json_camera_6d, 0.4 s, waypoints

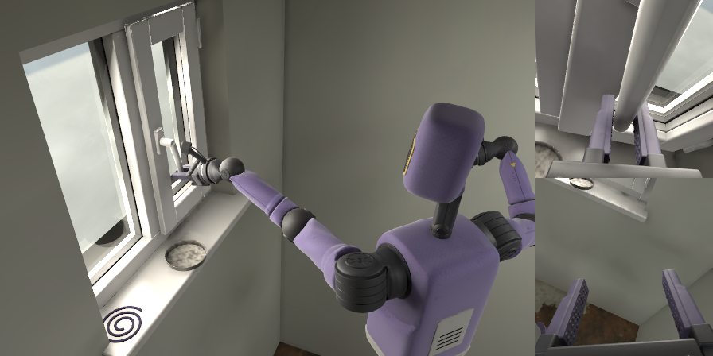R 462 -46 1199, -95 19 26, 0 -81 59, 68. L -239 -15 1185, -85 3 53, 35 -72 60, 17. Camera 2233, -1 -84 -54
{"right": {"position": [0.462, -0.046, 1.199], "rotation": [-0.324, -0.558, -0.764, 0.002, -0.808, 0.589], "gripper": 0.068}, "left": {"position": [-0.239, -0.015, 1.185], "rotation": [-0.397, -0.697, -0.597, 0.354, -0.717, 0.600], "gripper": 0.017}}

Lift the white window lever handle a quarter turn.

{"right": {"position": [0.464, -0.048, 1.202], "rotation": [-0.323, -0.560, -0.763, 0.001, -0.807, 0.591], "gripper": 0.068}, "left": {"position": [-0.225, -0.048, 1.199], "rotation": [-0.486, -0.484, -0.728, 0.320, -0.873, 0.367], "gripper": 0.000}}
